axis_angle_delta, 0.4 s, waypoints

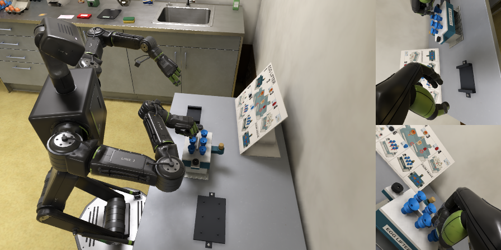R 459 -40 162, 36 -22 -91, 93 -1 37, 0, tips 21 44 80, 19 40 121, 6 43 75, -10 40 66, -22 38 60. L 430 329 200, 50 18 -85, -34 94 0, 39, tips 16 -20 124, 23 -73 125, 7 -74 125, -10 -40 66, -21 -39 59. Base. Camera 333 -746 938, 11 71 -70, 99 -14 1

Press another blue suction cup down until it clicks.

right position: -1.1 -3.6 -0.1; thumb: -0.1 0.1 0.0; index: -0.1 0.7 0.3; middle: 0.0 0.0 0.0; ring: 0.0 0.0 0.0; little: 0.0 0.0 0.0
left position: -0.1 -0.1 0.0; rotation: 0.90 -0.41 -0.16 0.1; gripper: 3.8; thumb: 0.1 0.0 0.0; index: 0.0 0.1 0.0; middle: 0.0 0.1 0.0; ring: 0.0 0.0 0.0; little: 0.0 0.0 0.0
base: 0.0 0.0 0.0
